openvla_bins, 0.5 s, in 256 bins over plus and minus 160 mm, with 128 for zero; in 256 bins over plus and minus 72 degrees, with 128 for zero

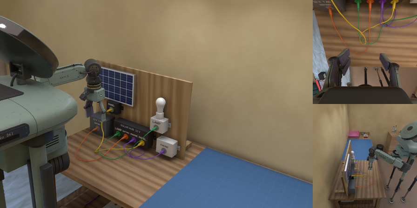R -290 59 1431, -1 91 42, 83 25 -50, 80. Base. Camera 809, 6 -93 -36

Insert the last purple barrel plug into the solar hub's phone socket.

done
